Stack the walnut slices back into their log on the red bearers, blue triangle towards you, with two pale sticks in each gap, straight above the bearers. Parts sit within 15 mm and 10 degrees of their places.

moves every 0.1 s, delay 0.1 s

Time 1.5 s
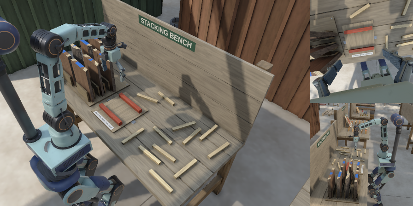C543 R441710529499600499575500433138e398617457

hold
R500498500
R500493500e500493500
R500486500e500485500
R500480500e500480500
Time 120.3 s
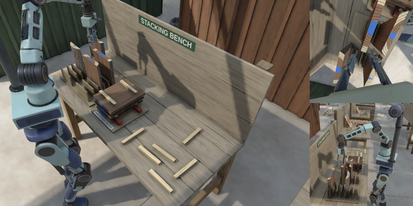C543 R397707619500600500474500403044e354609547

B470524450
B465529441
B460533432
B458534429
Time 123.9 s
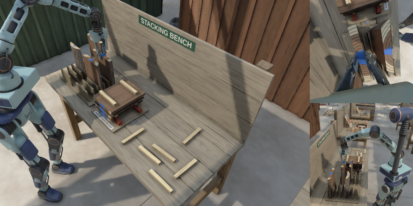C543 R412721599500600500426500433023e340614566

R500470500
R501454500
R500446499
R500447500
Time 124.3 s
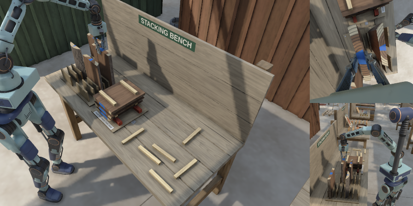C543 R412708599500600499426499433023e338610564

R501450499
R507460491502500498500e495488489
R516468481504500495500e495486485
R523471471506500493500
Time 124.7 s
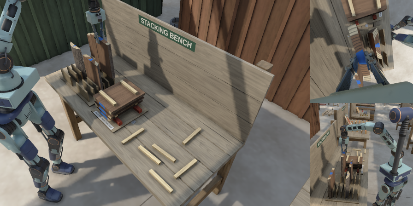C543 R415689597502600501426502433023e336605559

R527472463507500492500
R529478457508500491500
R528487455508500491500
R526494452508500491500
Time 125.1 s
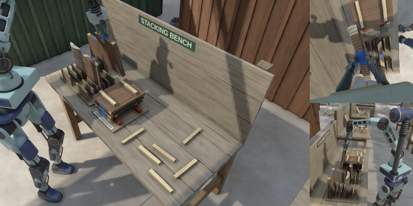C543 R427680580515598514427520434023e334596547

R524499450508500490500
R522502450507500490500
R521504451507500491500
R522505450507500492500
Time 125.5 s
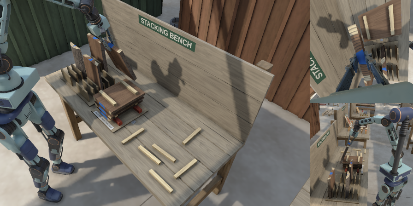C543 R437681559528592526432538438023e333591533

R521505451506501493500e510500483
R516505460503501495500e511502490
R510505473501501497500e509502493
R505502487501500498500e505501496
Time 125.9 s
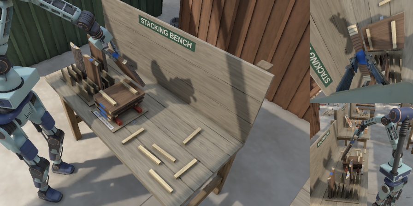C543 R446685540536588533435548441023e339591525

hold
hold
R498496500501500498500
hold
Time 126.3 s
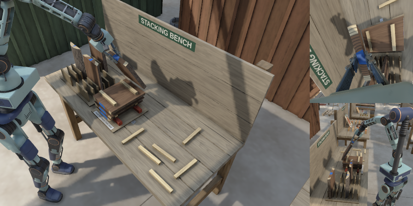C543 R446686538536587533435548441023e340591525

R499497499502500498500
hold
hold
hold
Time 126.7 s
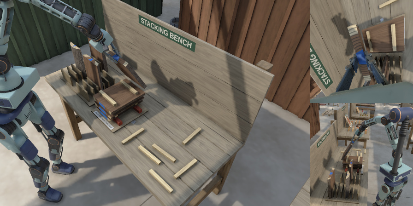C543 R446686537537587533436549442023e340591525

R499497500502500498500
R498502499
R497511497503500497500
R495518494504500496500
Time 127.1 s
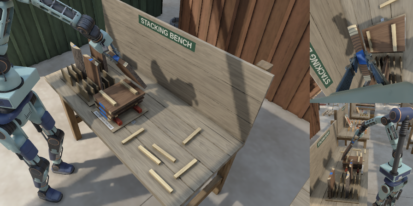C543 R446687537538586534436551442023e340591524

R493518491504500495500
R489515488505500495500
R485514487506500494500
R482515484507500493500
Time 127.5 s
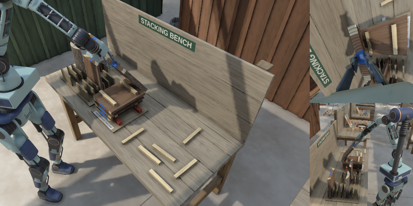C543 R443696534544580540441559446023e340590520

R480516483508499492500
R478521482509499491500
R478525482510499490500
R478529482511499489500
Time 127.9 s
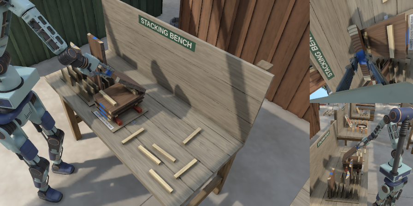C543 R434705526555567550451575455023e342590512

R481531483512499488500e545526486
R483532485512499488500
R486531487511499488500
R488531490511500488500
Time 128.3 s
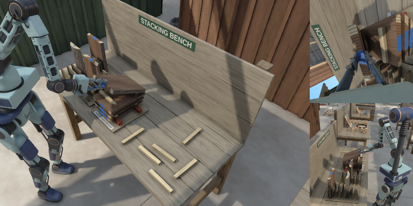C543 R426719518567543561468590471023e362604503

R489533491512500487500
R491531492511500489500
R493529494509499490500
R494525496508500491500e511551468
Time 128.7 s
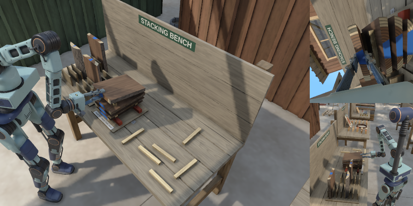C543 R422734514573516566488599489023e382633487

R496520498506500494500e500538466
R498514498504500496500e496525472
R498511499503500497500e496519480
R499507500501500498500e497511488
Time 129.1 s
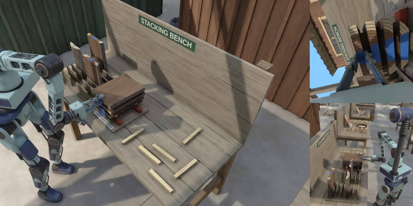C543 R421742514574501567500600500023e384654472

R499503500
hold
hold
R499502500499500501510
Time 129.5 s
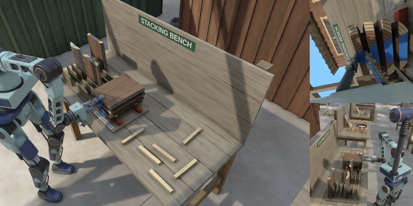C543 R421743513574499567501600501023e383657469

R499502500499500501508
hold
R500502500
R495501495e496499492
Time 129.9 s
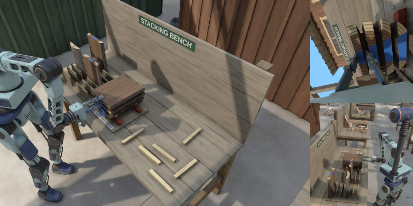C543 R420743513574500567500600500030e383656469

R485500486e486499474
R481498479499499501500e480495467
R485497478498497502500e482490475
R496496477495492505500
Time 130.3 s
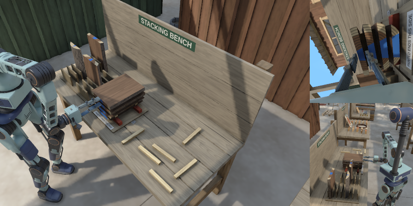C543 R415743507574501568499600499031e378656460

R511493473490486509500
R521491469484480512500
R526489467480477513500
R528491468478476513500
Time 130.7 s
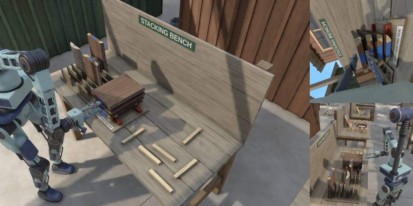C543 R420740494554524581488597480031e375642463

R530494469476476511500
R531498474476476508500e514503528
R533501479475476506500e518514527
R534508484475476503500e518522525
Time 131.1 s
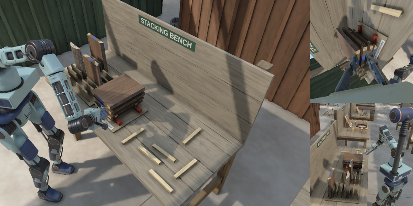C543 R433737481516559579489581442031e379636475

R533514489475476500500
R533520494475476498500
R533525498475475496500
R530530502476476493500
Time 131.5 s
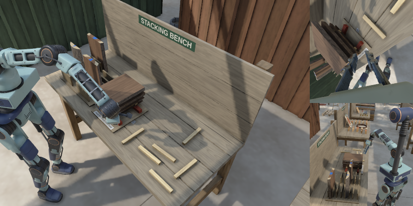C543 R448743476491585552515553416031e387648485

R530533506476475491500
R529535508477476489500
R528537508480477488500
R523533507484481489500
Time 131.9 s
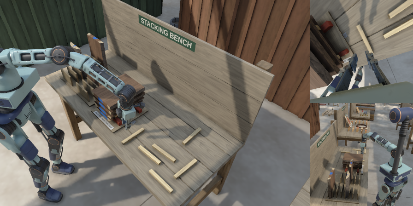C543 R461757478491598515552518416031e392657499

R516526505489487492500
R509517504494492495500
hold
R500503501
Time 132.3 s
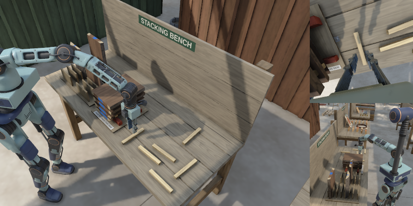C543 R468766479500600500567500425031e393661508

hold
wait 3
R500501500
hold
hold
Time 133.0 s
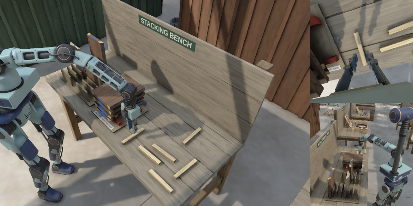C543 R467767480500600500567500425031e393661509

hold
R500511500500500500510
R500522501e501517501
R500527501500501500500
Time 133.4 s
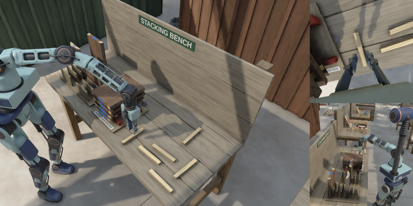C543 R467770480500600500566500425035e393663508

R500525501
R500521499
R500516500
R500509500
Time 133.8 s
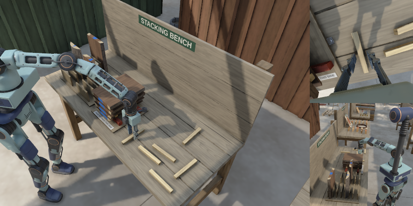C543 R467780480500600500566500425042e393672507

hold
hold
hold
R500500501500500500460
R500500500500500500460
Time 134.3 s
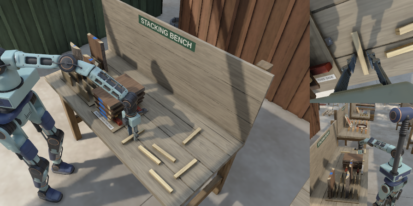C543 R467782480500600500566500425041e393673507

R500500500500500500460
hold
hold
hold
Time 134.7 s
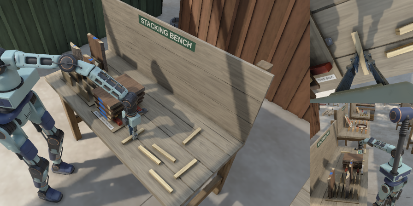C543 R467782480500600500566500425019e393673507

hold
hold
R500493500
R501481501500498499500
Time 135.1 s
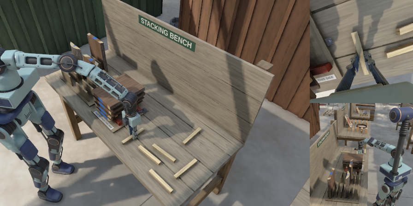C543 R467782480500600500566500425019e393673507

R503468505500494499500
R504459511500488501500
R505457514500484501500
R506458513499483501500
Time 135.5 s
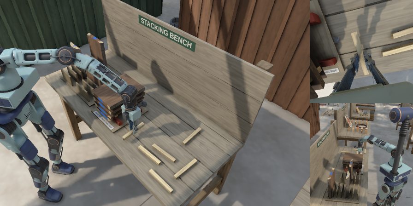C543 R469769482501600500573500432019e393663510

R506460513500482500500e496481508
R506460514500481500500
R504463514500482501500
R504464516500482501500
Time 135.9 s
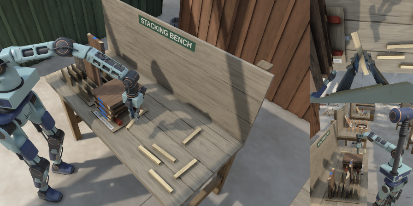C543 R471751488501600500589499454019e391654513

R503467517500482500500
R503468518500481500500
R501471520500482500500
R499473524500482500500
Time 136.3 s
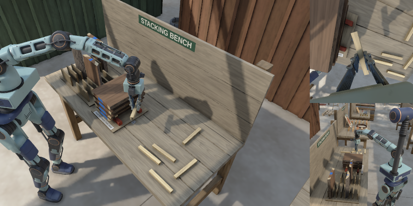C543 R473736496500600500598500481019e389646515

R497477528500482500500
R494483530500482500500
R492489533500481501500
R490493535500482501500e491488521
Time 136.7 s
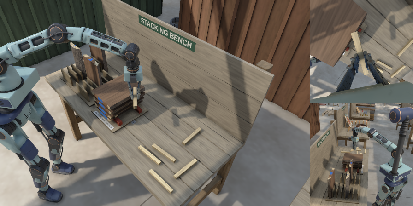C543 R472726507501600500600499509019e386639521

R489496537500482500500e489487523
R488499537500482500500e489488521
R487502538500482500500
R486504539500482500500
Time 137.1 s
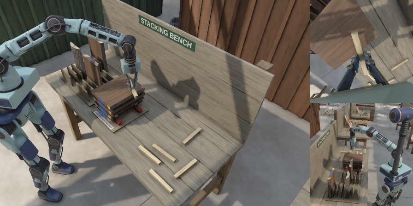C543 R467724523500600500593500536019e382633530

R485505541500482500500
R485506543500482500500
R487509536500486501500
R491512524500491501500
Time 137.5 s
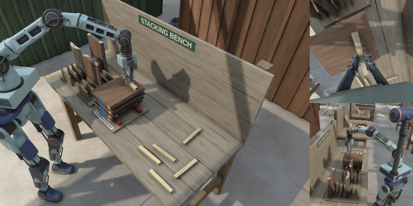C543 R460726541501600500580500560019e377629538

R496515512501495500500
R499513504
R500509500500500500500
R500504500
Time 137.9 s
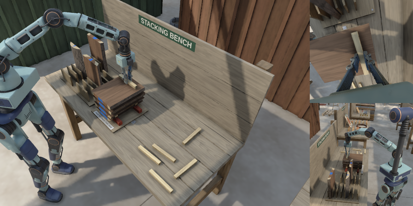C543 R458732548500600500574500568019e376630541

hold
hold
R500501500500500500523
hold
